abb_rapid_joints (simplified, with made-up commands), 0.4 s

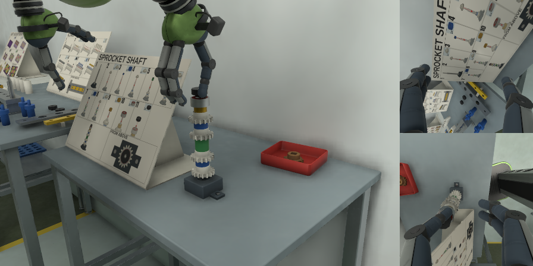R joints -23 -31 132 -24 -68 -142, 316 -170 224, 0 -1 -100, -98 22 0, 48, tips 0 -35 146, 12 30 147, -12 29 146. L joints 0 -24 132 0 -104 0, 401 218 264, 69 0 -72, -72 0 -69, 126, tips 0 75 145, 12 -74 147, -12 -74 147. Torso joints 821. Base. Camera -205 -492 350, 82 48 -32, 49 -87 -4
T_ROB_R: MoveAbsJ [-22.7,-31.2,131.5,-24.0,-67.7,-142.3], v10, fine, tool0;
T_ROB_R: g_MoveTo 47.6;
T_ROB_R: Set_thumb [0.0,-34.9,146.0];
T_ROB_R: Set_index [11.5,30.1,147.0];
T_ROB_R: Set_middle [-11.5,29.4,146.2];
T_ROB_L: MoveAbsJ [0.1,-24.3,131.8,0.1,-103.6,-0.2], v10, fine, tool0;
T_ROB_L: g_MoveTo 126.1;
T_ROB_L: Set_thumb [0.0,75.2,145.4];
T_ROB_L: Set_index [11.5,-73.9,146.6];
T_ROB_L: Set_middle [-11.5,-74.2,146.5];
Set_torso [821.4];
Set_base [0.0,0.0,0.0];

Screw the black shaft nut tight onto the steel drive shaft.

T_ROB_R: MoveAbsJ [-23.2,-26.5,128.8,-18.5,-66.7,-151.4], v100, fine, tool0;
T_ROB_R: g_MoveTo 40.7;
T_ROB_R: Set_thumb [0.0,-28.0,145.1];
T_ROB_R: Set_index [11.5,30.0,147.0];
T_ROB_R: Set_middle [-11.5,29.3,146.1];
T_ROB_L: MoveAbsJ [-0.1,-24.2,131.8,0.1,-103.7,0.0], v20, fine, tool0;
Set_base [-0.3,0.5,0.1];
